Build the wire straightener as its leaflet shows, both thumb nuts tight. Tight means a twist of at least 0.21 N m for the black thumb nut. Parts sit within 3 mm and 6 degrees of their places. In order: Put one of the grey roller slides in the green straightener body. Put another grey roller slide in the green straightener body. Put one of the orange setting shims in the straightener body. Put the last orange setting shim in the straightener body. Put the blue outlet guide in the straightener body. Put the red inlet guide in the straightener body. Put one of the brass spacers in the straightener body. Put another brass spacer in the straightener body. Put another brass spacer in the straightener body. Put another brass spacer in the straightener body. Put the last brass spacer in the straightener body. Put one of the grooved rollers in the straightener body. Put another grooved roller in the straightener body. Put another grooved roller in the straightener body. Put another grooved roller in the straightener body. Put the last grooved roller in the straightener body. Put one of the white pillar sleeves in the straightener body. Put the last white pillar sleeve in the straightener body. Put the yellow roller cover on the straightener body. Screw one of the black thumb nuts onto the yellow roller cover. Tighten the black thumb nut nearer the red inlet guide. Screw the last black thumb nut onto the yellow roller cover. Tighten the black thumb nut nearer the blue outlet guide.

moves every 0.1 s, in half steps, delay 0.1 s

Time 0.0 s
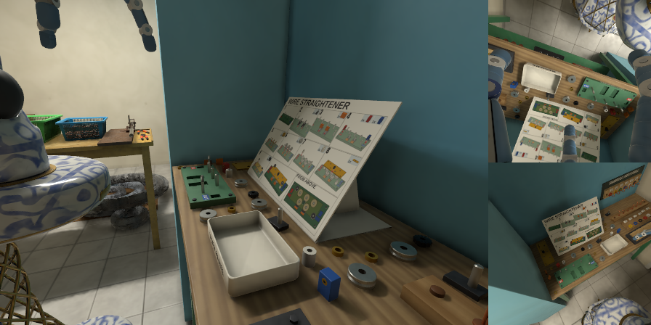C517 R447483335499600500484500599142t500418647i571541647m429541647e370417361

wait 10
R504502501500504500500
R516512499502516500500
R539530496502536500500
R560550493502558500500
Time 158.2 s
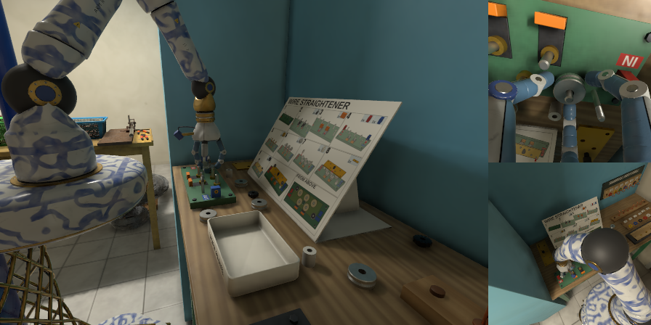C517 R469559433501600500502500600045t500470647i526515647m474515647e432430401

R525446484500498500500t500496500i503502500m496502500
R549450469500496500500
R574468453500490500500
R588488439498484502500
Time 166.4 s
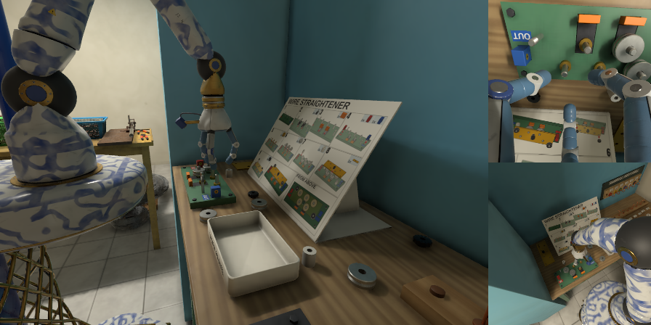C517 R485548402501600500504500600052t500466647i530517647m471517647e434426383

R591502413498440500500
R584504418498446500500
R576510429498456500500
R550526455498470500500
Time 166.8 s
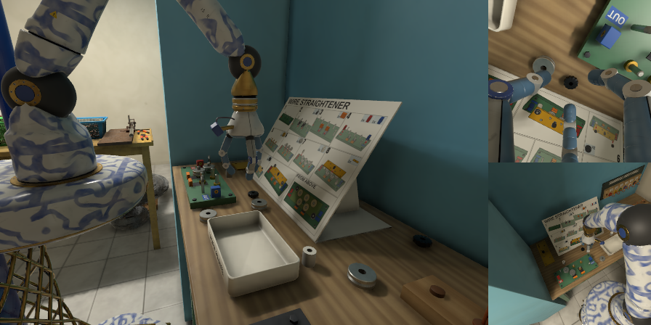C517 R504549384500600500462500593052t500466647i530517647m471517647e446432375

R521536481498482498500
R505526495500490498500
hold
hold
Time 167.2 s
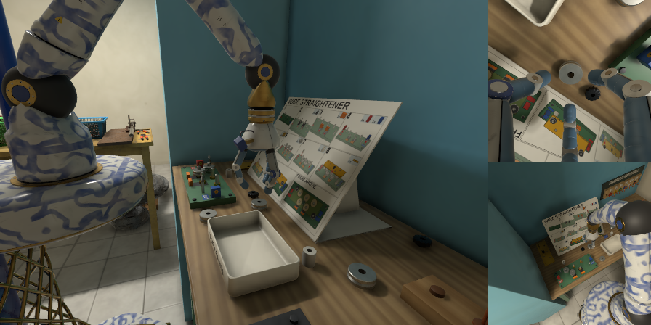C517 R509555379499600500451499587052t500466647i530517647m471517647e451435374

hold
hold
R502516502
R502534502
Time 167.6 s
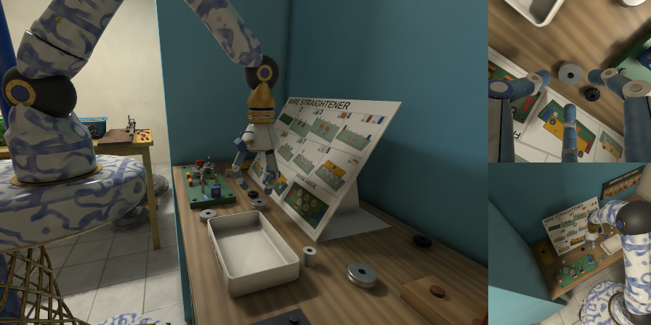C517 R509555380500600500451500587052t500466647i530517647m471517647e452435374

R502540500498500500500
R498538500
R498534500
R500528500
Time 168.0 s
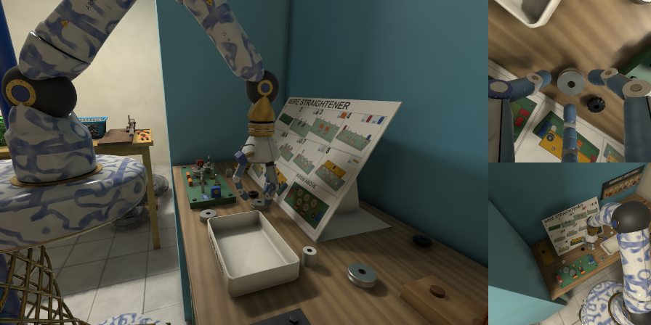C517 R509564380500600499451500587052t500466647i530517647m471517647e456440375

R500516500
hold
hold
Rt500503500i497498500m502498500
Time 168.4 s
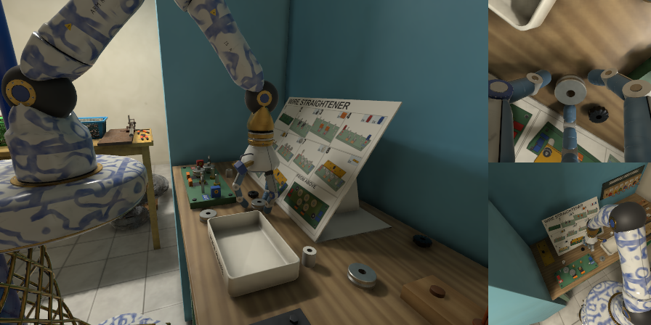C517 R509567380500600499451500587052t500466647i530517647m471517647e458441375

Rt500505500i495497500m504497500
Rt500505500i495497500
Rt500505500i495497499m504498500
Rt500505500i495497499m504498500
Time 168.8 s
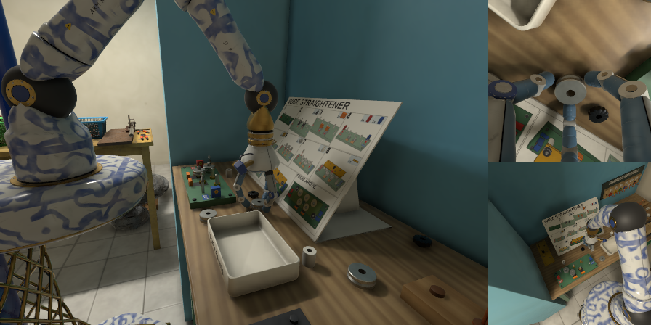C517 R509567380500600499451500587042t500472647i525514647m474515647e458441375

Rt500505500i495498500m501500500
Rt500505500i500501500
Rt500501500i499500500m501499500
Rt500503498i494496497m508496497
Rt500507497i488493495m513493495
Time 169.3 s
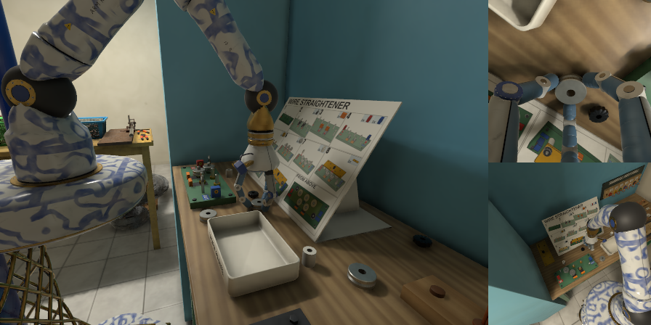C517 R509567380500600499451500587037t500476647i523513647m475514647e457441375

Rt500509496i487493494m514492494
Rt500507497i489495496m510494496
Ri489496496
Rt500506498
hold
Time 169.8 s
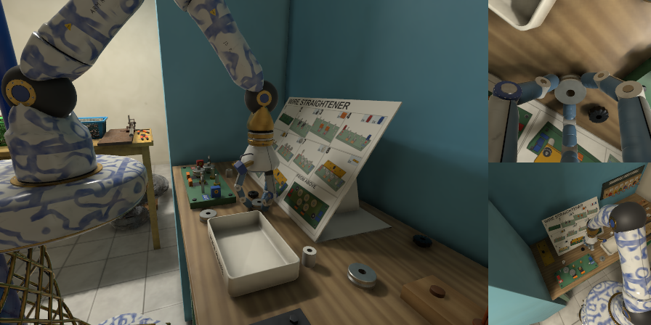C517 R509567380500600499451500587035t500476646i522512646m476513646e458441375

R500496500
R500478502
R499456504
R492438511
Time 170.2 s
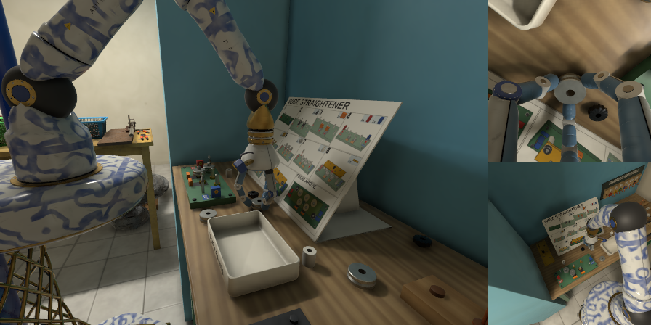C517 R509564380500600499451500587035t500476646i522512646m476513646e455438375

R483430520m511495496
R468440536500498500500t500508497i488495495m513494495
R453458553500494500500t500509496i486494494m514494494
R439476569502486500500t500510496i485494494m515493494
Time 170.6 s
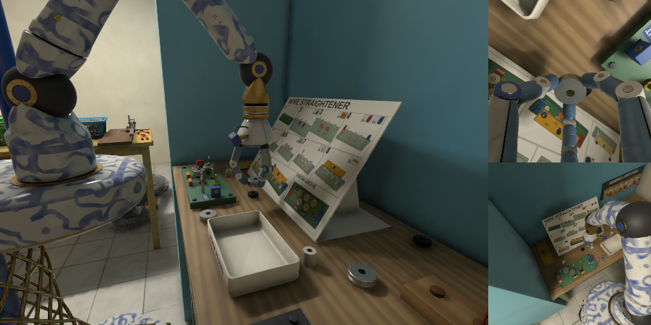C517 R504550386501600499450501587035t500476646i522512646m476513646e444430377

R429492582504478501500
R424498585504472501500t500509497
R426498586504472501500
R428500584504474501500e468490525
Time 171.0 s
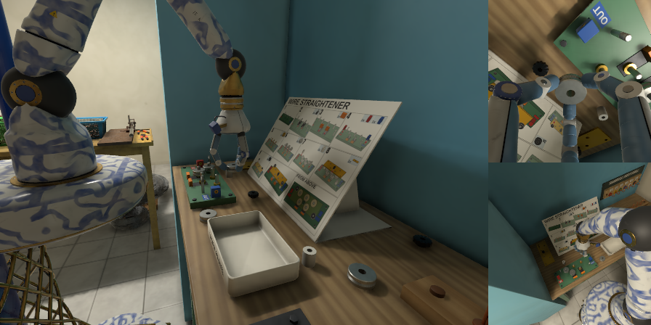C517 R488549404501600502436500577034t500477646i522512646m476514646e435426381

R433502577504476501500
R451506555502482500500
R473510528502490500500
R490508513
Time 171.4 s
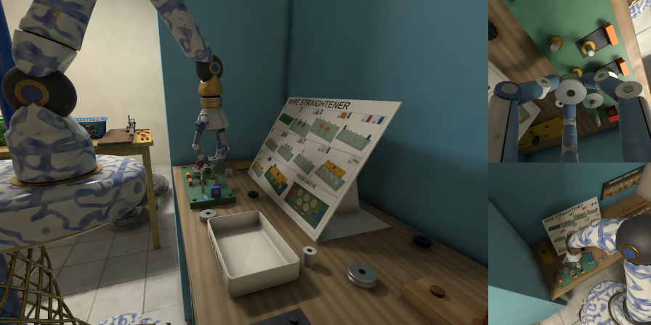C517 R476549417501600503425499566034t500477646i522512646m476514646e431425385

hold
R498500500
hold
hold
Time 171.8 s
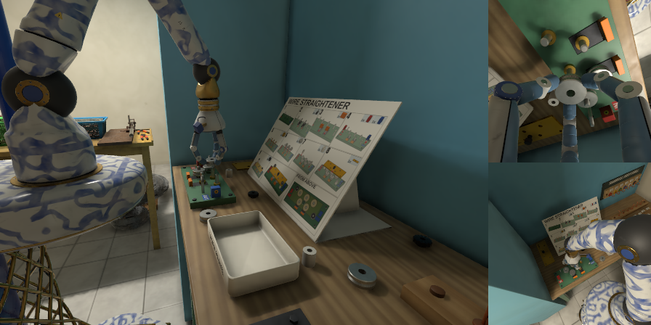C517 R474551419501600504424498565034t500477646i522512646m476514646e431425385

R502508498
R502518498500500502500
R502516498
R502508498
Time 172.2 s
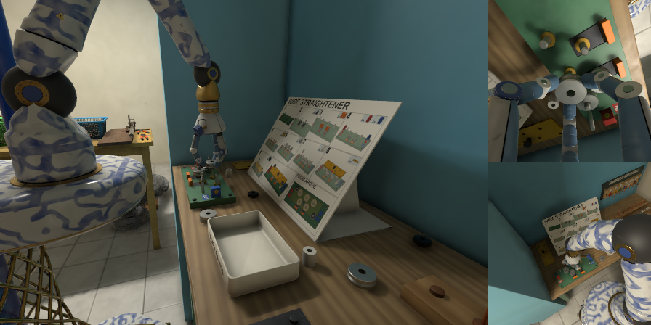C517 R475553419500600504424498565034t500477646i522512646m476514646e434427386

R500504498
R500506500
hold
R500500500
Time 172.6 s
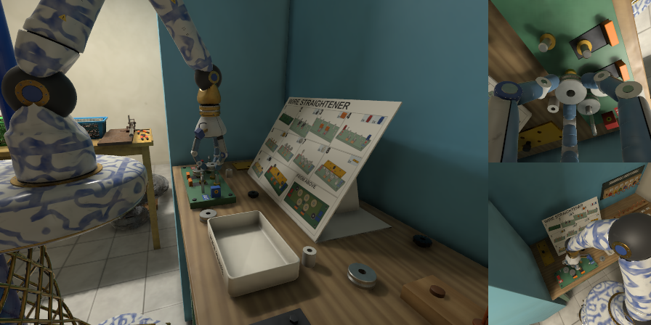C517 R475555418500600504424498565034t500477646i522512646m476514646e435427387

hold
hold
R500514500
R500528502
R500528502498500500500i484495493m515493494
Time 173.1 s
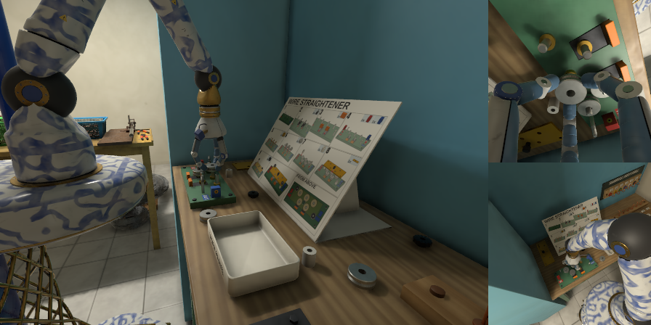C517 R475557418500600504424498565034t500477646i522512646m476514646e437429388

R500520500t500507498i488496496m511495496
Rt500502499i496499499m504498499
R500502500t500499500i501500500m499500500
Ri501500500m499500500
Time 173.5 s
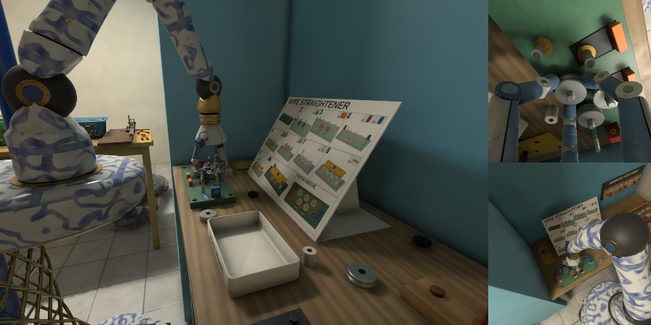C517 R475560418500600503424498565036t500477646i522512646m476514647e439430389

Rt500498500i502501500m499501500
Rt500498500m498501500
Rt500497500i502502500m498502500
Rt500497500
Rt500497500m500500499
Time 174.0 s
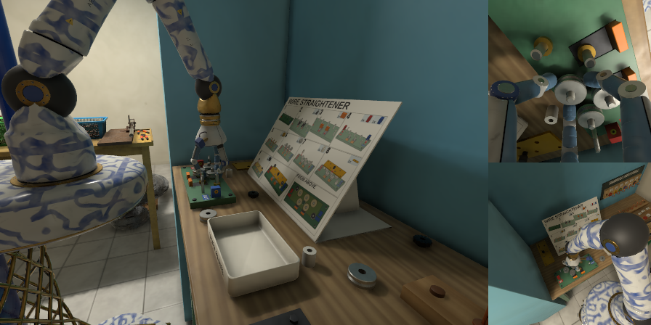C517 R475561418500600503424498565044t500472646i526514646m473516646e439430389

Ri501501500m501499500
Rt500498500
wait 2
R500474500500508500500
R501448496500518500500t500497500i503502500m497502500
R501436478500530502500t500496500
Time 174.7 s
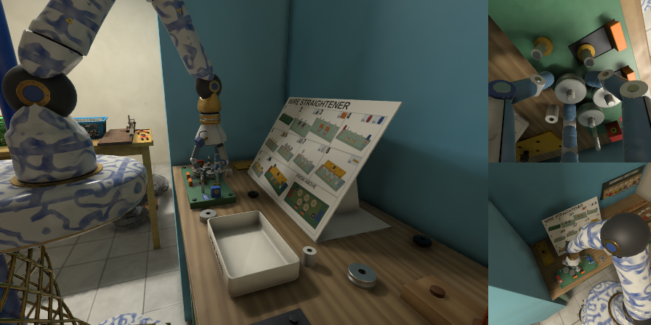C517 R475557418501600503427498569045t500470646i526515647m474515647e435427387

R503436456500538502500
R505454426498548502500
R508478400498558502500
R510492386500564502500
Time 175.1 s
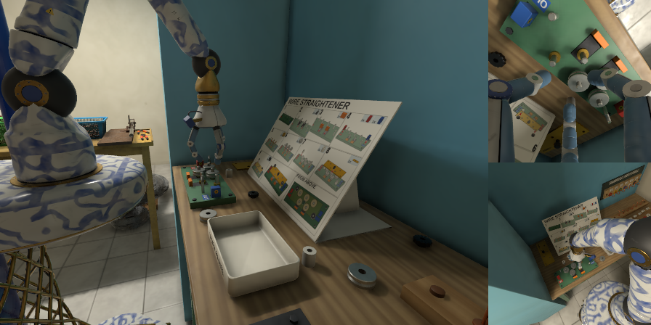C517 R476545406501600502453499588052t500466646i529517647m471517647e425422379

R509498380497566504500
R509500380497568504500
R511504380498566502500
R508518394496556499500
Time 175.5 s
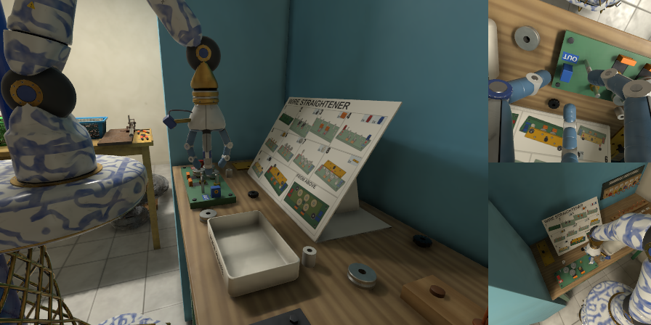C517 R478545380500600502503498600052t500466646i529517647m471517647e424421373

R505534416496546499500
R504544450498534502500
R501546480498520502500
R501530496498510500500
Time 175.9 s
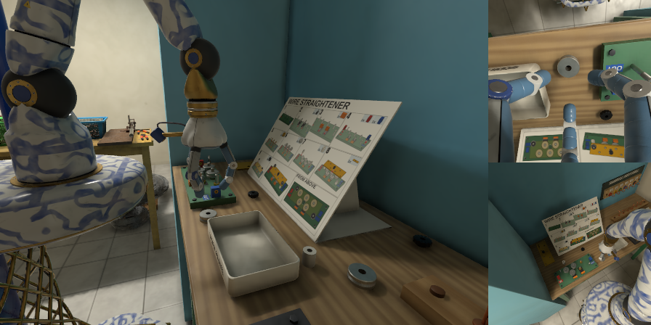C517 R479552365500600501533499594052t500466646i529517647m471517647e433424371

hold
hold
hold
hold
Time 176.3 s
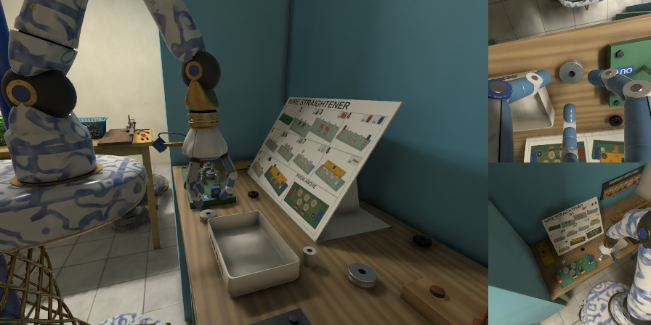C517 R479555365500600500536500593052t500466646i529517647m471517647e434424371

hold
R498516502
R498534502
R498542502
R498540502
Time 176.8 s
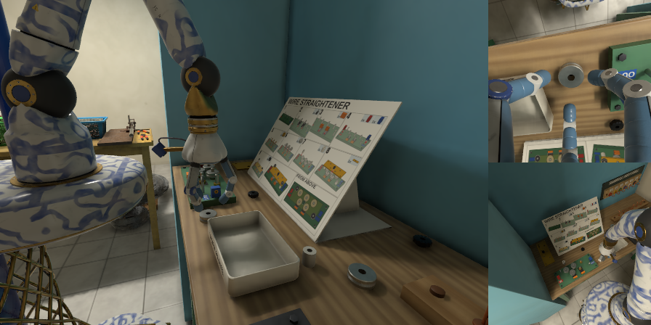C517 R479560365500600500536500593052t500466646i529517647m471517647e439427372

R498536502500498500500
R500530500
R500516500
hold
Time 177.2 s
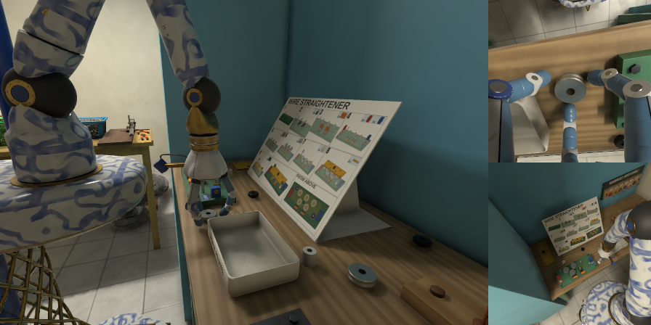C517 R478567365499600500535500594052t500466646i529517647m471517647e445430371

R500500500
Rt500502500i498499500m502499500
Rt500504500i496498500m504497500
hold
Rt500504500i496498500m504498500
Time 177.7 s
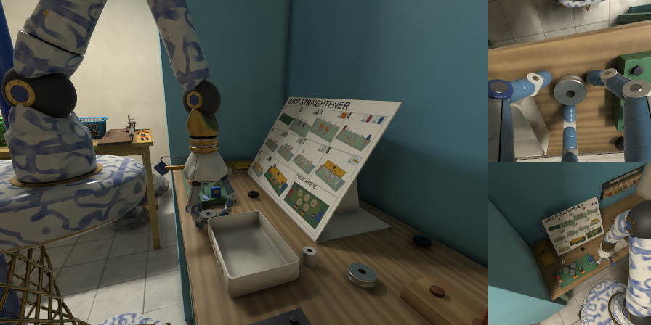C517 R478567365500600500535500594047t500468646i527515646m473515647e445430371

Rt500504500i496498500m505498500
Rt500504500i496498500m504498500
Rt500504500i496498500m502499500
Rt500504500i500501500m499500500
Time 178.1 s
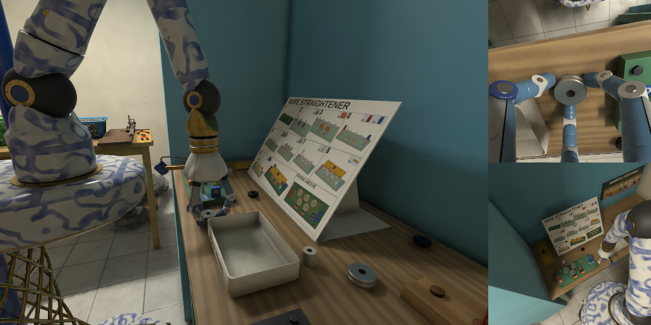C517 R479567365500600500535500594038t500473646i524513647m477514647e445430371

Rt500504501i501500500
Rt500499500i498499499m502499499
Rt500503498i492495497m509495497
Rt500507497i487492495m514492495
Rt500511496i486492494m515492494
hold
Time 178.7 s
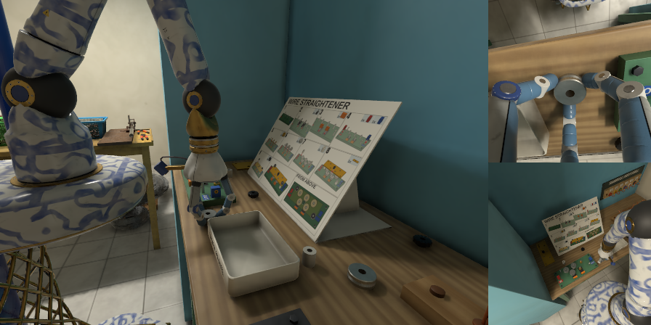C517 R478567365500600500535500594034t500475646i522512646m478512646e445430371

Rt500510496m513493494
hold
Rm513492494
R500496500
R500476500e480488511
R500454500
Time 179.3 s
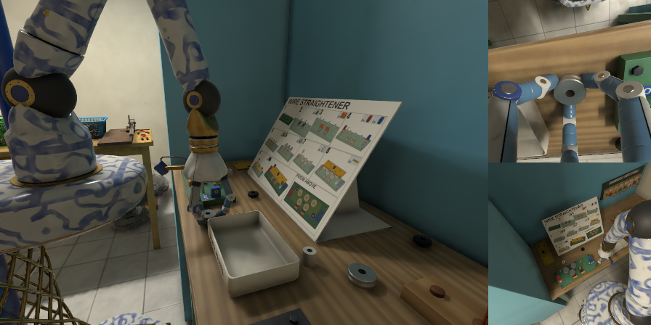C517 R479566365500600500535500594034t500476646i522512646m478512646e443429372

R497436506
R496424512
R493428529
R488440553500498500500
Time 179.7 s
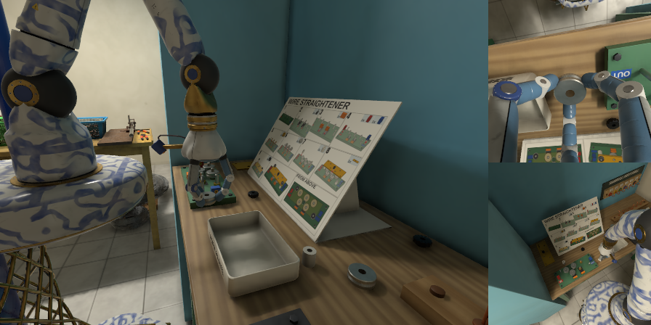C517 R478552367500600500535500594034t500476646i522512646m478512646e429422373

R482462578500494500500
R476480600500490500500
R475492611500486500500
R472498613502484500500
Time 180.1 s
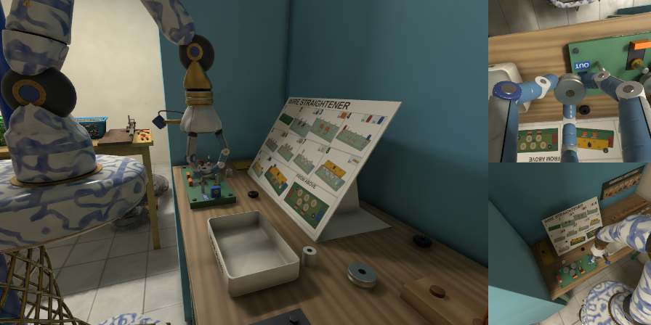C517 R474545386501600499530500595034t500476646i522512646m478512646e420420377

R475504605502486500500
R478512592502488500500
R487524559502492500500
R494532525502494500500
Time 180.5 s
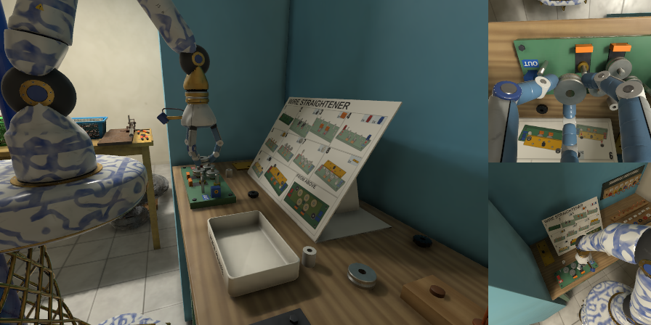C517 R468547407501600499520501598034t500476646i522512646m478512646e422422384

R499522508
hold
hold
R500500498
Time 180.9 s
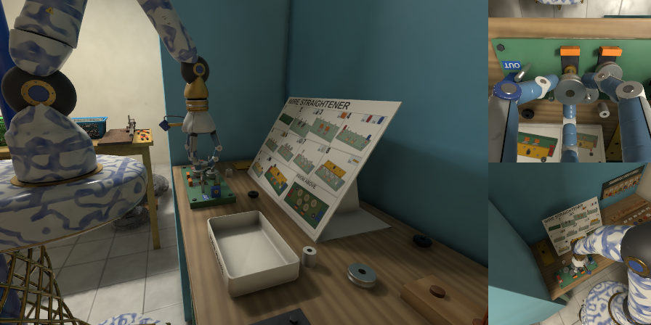C517 R468550409501600500518500598034t500476646i522512646m478512646e424422385

hold
R498510500
R498518500502500498500
R500516500
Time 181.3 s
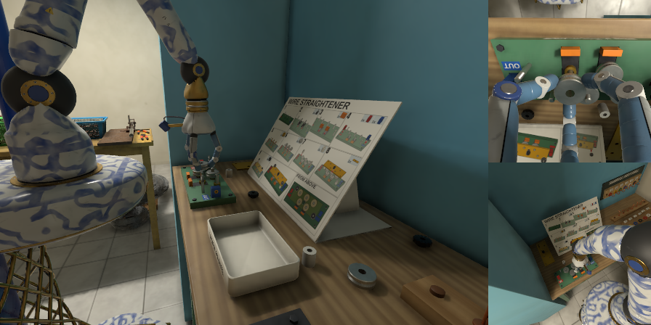C517 R468552409501600500518500598034t500476646i522512646m478512646e426423386

R500510498500500498500
R498506498
R500506500
hold
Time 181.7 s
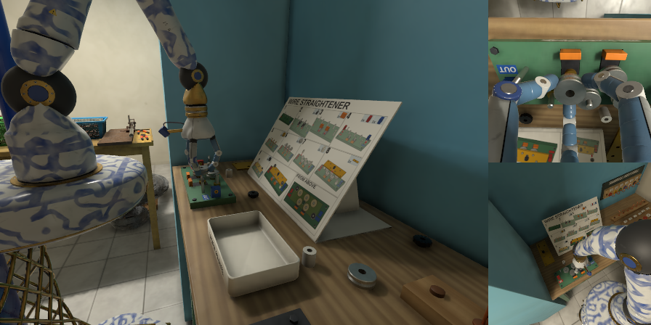C517 R468555408502600501518499598034t500476646i522512646m478512646e427424387

R500500500
hold
hold
R500514500
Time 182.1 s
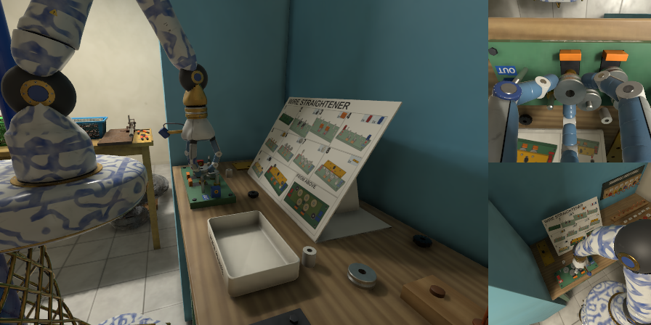C517 R468555408502600501518499598034t500476646i522512646m478512646e427424387

R500528500
R500526500
R500518500t500507498i489495496m510493496
R500508500t500502499i496498499m503498499
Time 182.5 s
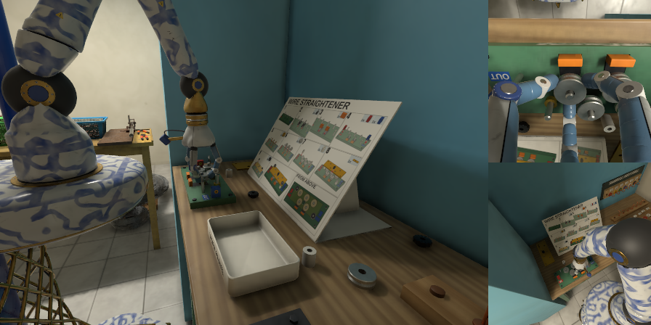C517 R468561409502600501518499598034t500476646i522512646m478512646e432426390

Rt500499500i501500500m500501500
Rt500499500i501501500m499501500
Rt500498500i502501500m499501500
Rt500498500i502501500m498501500
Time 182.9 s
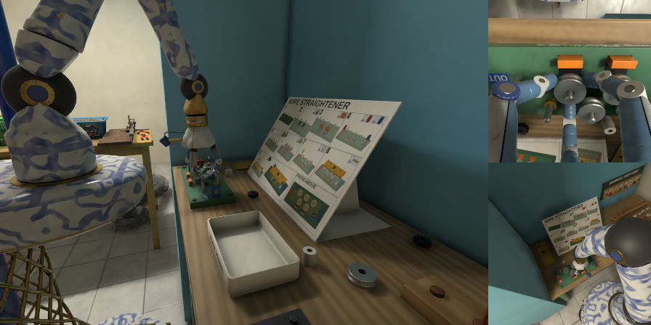C517 R468561409502600501518499598039t500473646i524513646m476514647e432426390

Rt500497500i502501500
hold
Rt500498500i501501500m499501500
Ri501501500
Rt500499500
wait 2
R500476500
R503452496t500497500i502502500m497502500
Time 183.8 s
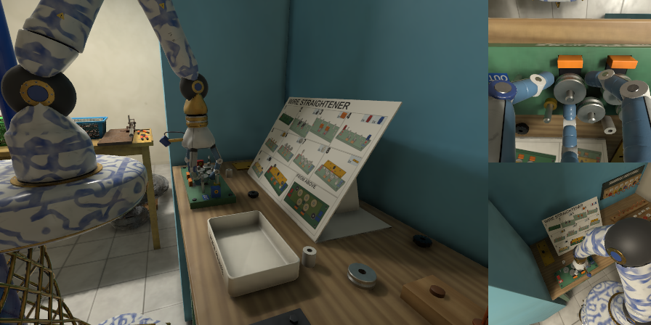C517 R468560409502600501518499598044t500470646i526515646m474515647e430425389

R513438484t500496500i503502500
R525434471m497502500
R542452452
R557474434
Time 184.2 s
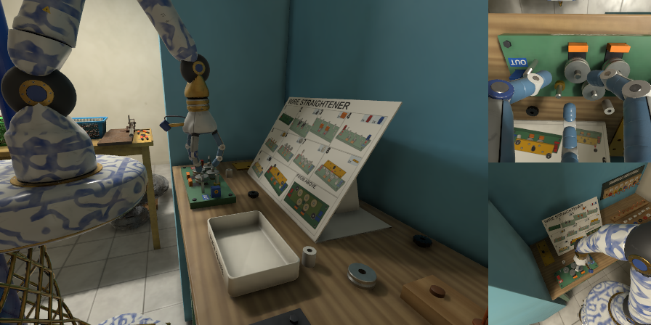C517 R472547404503600501518498598051t500466646i529517647m471517647e423421381

R569490420498498502500
R577498411498496500500
R579500409498494500500
R579500407498494500500
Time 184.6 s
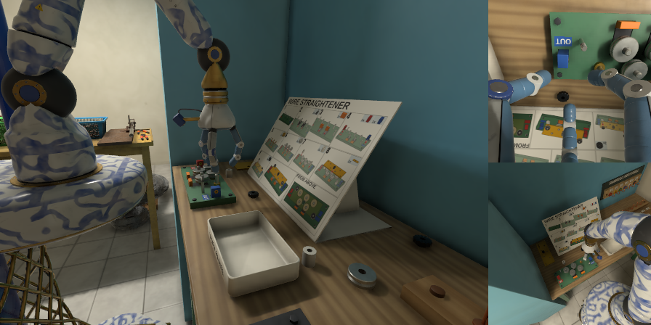C517 R487545386502600501516499599052t500466646i529517647m471517647e432424377

R580500405498494500500e555524482
R579500407498494500500
R579500407498494500500
R579502407498496498500
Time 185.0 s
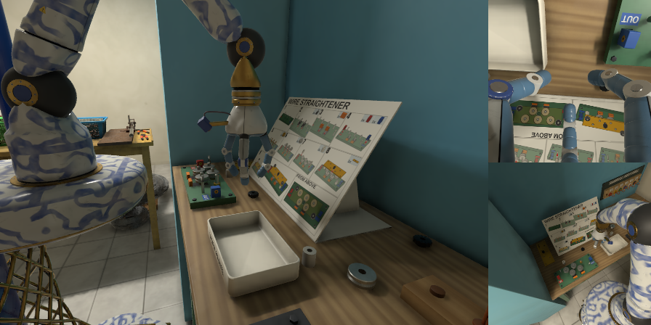C517 R505545366500600501511499599052t500466646i529517647m471517647e444430371

R579502407498494498500
R579500409498494500500
R581500409500494500500
R581500409500494498500
